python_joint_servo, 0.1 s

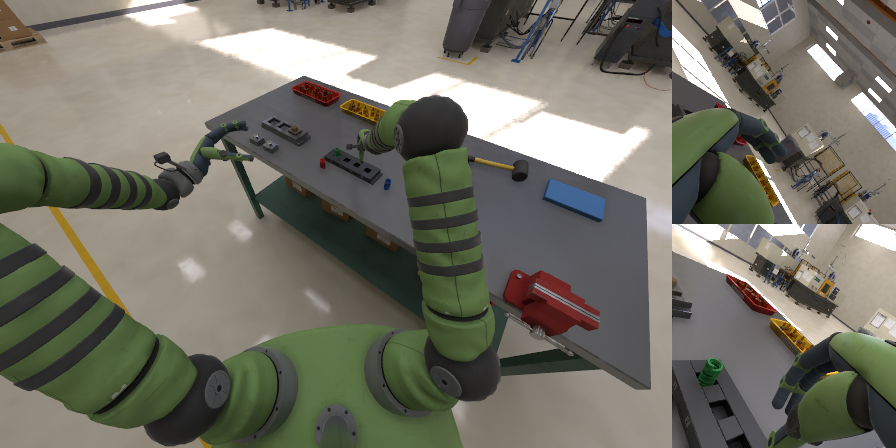R joints -30 48 -38 91 6 -9 5, 831 -204 108, 34 -2 -94, 94 -8 34, 45, tips 15 11 146, 23 71 144, 6 71 144. L joints 4 17 -13 122 -66 -64 110, 626 182 331, 22 -97 2, -97 -22 -10, 118, tips 15 27 141, 23 -110 144, 6 -110 144. Torso joints 498. Camera 47 -7 702, 59 -7 -81, -11 -99 0
right.servo_j([-0.523, 0.846, -0.670, 1.595, 0.105, -0.148, 0.079])
right.gripper.move(0.045)
right.move_thumb(0.015, 0.011, 0.146)
right.move_index(0.023, 0.071, 0.144)
right.move_middle(0.006, 0.071, 0.144)
left.servo_j([0.064, 0.295, -0.219, 2.136, -1.155, -1.116, 1.915])
left.gripper.move(0.118)
left.move_thumb(0.015, 0.027, 0.141)
left.move_index(0.023, -0.110, 0.144)
left.move_middle(0.006, -0.110, 0.144)
torso.move(0.498)

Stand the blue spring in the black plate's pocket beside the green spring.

right.servo_j([-0.499, 0.704, -0.664, 1.800, 0.046, -0.232, 0.047])
left.servo_j([0.063, 0.295, -0.219, 2.136, -1.153, -1.115, 1.914])
